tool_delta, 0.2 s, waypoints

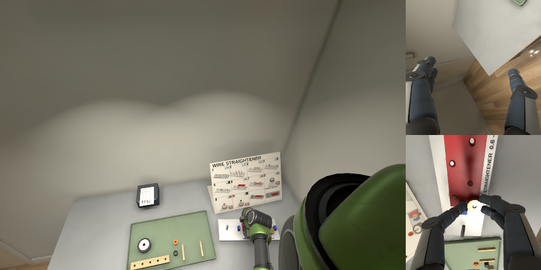R 219 977 439, 1 100 -1, 16 -1 -99, 22, tips 0 -20 145, 12 19 146, -12 20 146. L -427 734 91, -48 67 56, 44 74 -51, 126, tips 0 75 145, 12 -74 147, -12 -74 147. Base. Camera 1838, 0 63 77, 100 0 0

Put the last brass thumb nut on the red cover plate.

R498499500500500442503t500499500i500502500m500500500 L500500500 B500500500
